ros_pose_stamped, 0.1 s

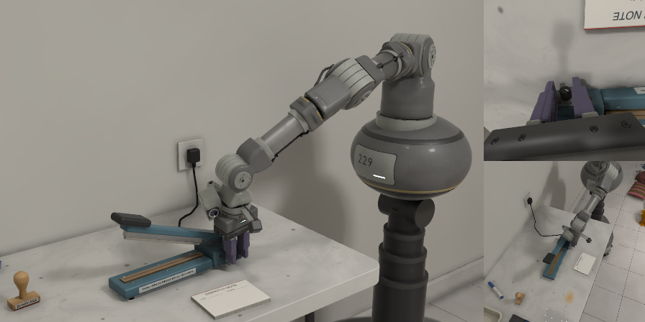R 635 17 35, -13 -15 -98, 99 4 -14, 27. Camera 1469 1146 706, -57 -76 -30, -80 60 0
pose: {position: {x: 0.6354, y: 0.0167, z: 0.0348}, orientation: {x: 0.684, y: 0.722, z: -0.100, w: 0.002}}
gripper: {position: 0.0265}

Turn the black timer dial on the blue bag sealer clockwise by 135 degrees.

pose: {position: {x: 0.6355, y: 0.0177, z: 0.0323}, orientation: {x: 0.684, y: 0.722, z: -0.100, w: 0.003}}
gripper: {position: 0.0000}
